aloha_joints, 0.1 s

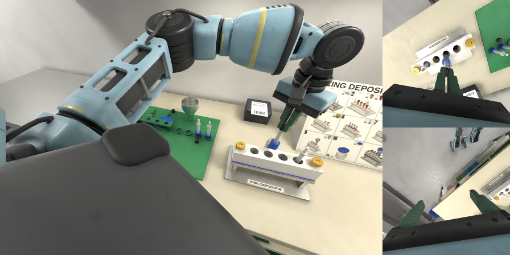R joints 4 131 41 106 -44 98 -141, 349 -314 1304, 0 0 -100, 0 100 0, 110. L joints 125 25 -100 83 107 -90 47, 527 127 1118, 0 1 -100, 16 99 1, 7. Torso joints 480. Base. Head 48 43. Camera 116 62 1408, 49 55 -68, 75 -67 0
[2.178, 0.437, -1.749, 1.447, 1.862, -1.578, 0.825, 0.06, 0.076, 2.291, 0.724, 1.850, -0.763, 1.715, -2.454, 1.00, 0.480, 0.000, 0.000, 0.000, 0.842, 0.744]

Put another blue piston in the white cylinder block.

[2.154, 0.359, -1.751, 1.388, 1.857, -1.553, 0.850, 0.00, 0.074, 2.292, 0.725, 1.851, -0.762, 1.712, -2.452, 1.00, 0.481, 0.000, 0.000, 0.000, 0.841, 0.745]
